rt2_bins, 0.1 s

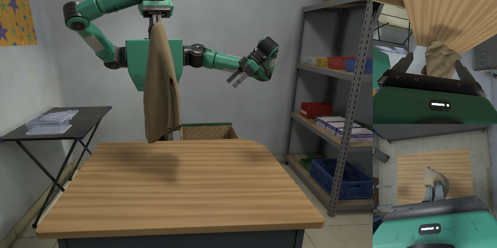R 566 43 1382, 57 3 -82, 7 -100 1, 5. L 538 361 1158, -1 -72 -70, 100 -1 0, 110. Base. Camera 1657 87 1347, -95 6 -32, 6 100 -2

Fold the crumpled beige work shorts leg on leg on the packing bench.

0 126 125 128 127 129 135 255 127 125 127 127 127 127 0 128 128 128
